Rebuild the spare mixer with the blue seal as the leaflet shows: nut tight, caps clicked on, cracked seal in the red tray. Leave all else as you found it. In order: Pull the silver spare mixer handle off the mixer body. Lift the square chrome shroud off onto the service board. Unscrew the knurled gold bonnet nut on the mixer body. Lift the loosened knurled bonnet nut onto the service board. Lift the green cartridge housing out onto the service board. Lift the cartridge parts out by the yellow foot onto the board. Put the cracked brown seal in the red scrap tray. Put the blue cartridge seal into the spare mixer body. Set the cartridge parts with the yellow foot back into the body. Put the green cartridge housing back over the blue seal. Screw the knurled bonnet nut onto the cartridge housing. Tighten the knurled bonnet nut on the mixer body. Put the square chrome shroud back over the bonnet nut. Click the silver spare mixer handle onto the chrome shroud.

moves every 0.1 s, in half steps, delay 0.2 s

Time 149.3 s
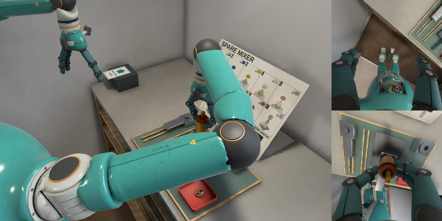C538 R524638412500600500568500427032t500476645i512524646m488525646e528590338 L426608440500600500590500455126t500575645i512426647m488426647e353563449

R498502499499528502500t500499500i500501500m500501500
R498502499499510502500t500498500i500502500m500502500
Rt500498500i500503500m500503500
Rt500497500i500504500m500504500
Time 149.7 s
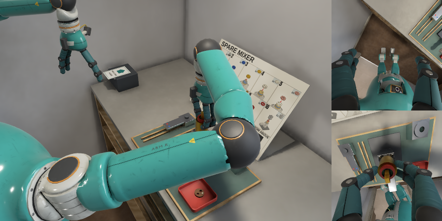C538 R524638412500600500537500407035t500473645i512525646m488526647e528589338 L426608440500600500590500455126t500575645i512426647m488426647e353563449

Rm500503500
R500498500500496500500i500502500
R500498500502472501500t500499500m500501500
R498500499502442501500t500499500i500501500
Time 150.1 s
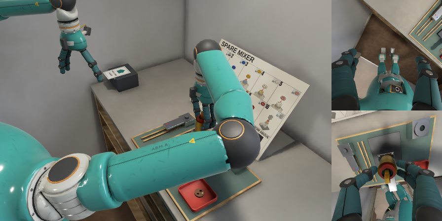C538 R524638412500600499537500407042t500470645i512529646m488530647e528589338 L426608440500600500590500455126t500575645i512426647m488426647e353563449

R498500499500414500500t500499500
R500500500500396500500
R500500500500388500500e499498502
R500500500500386500500t500499500
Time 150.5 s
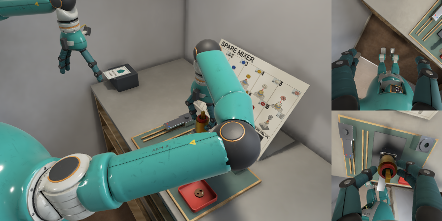C538 R524638412500600500577500437044t500469645i512530646m488530647e528590338 L426608440500600500590500455126t500575645i512426647m488426647e353563449

R499500497500386500500
R501500498500386500500
R500500500502386501500
R500500500500386500500e500498496
